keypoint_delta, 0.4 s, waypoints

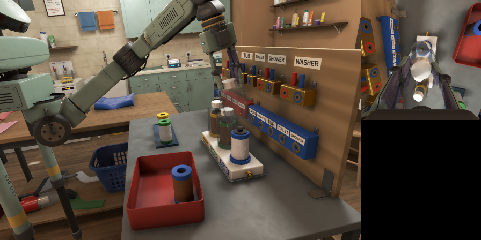R 130 124 628, 24 97 -3, -95 22 -22, 42. Base. Camera 435, -3 35 94, 100 9 0

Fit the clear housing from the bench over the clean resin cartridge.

R540549495459515501472496505 B500500500
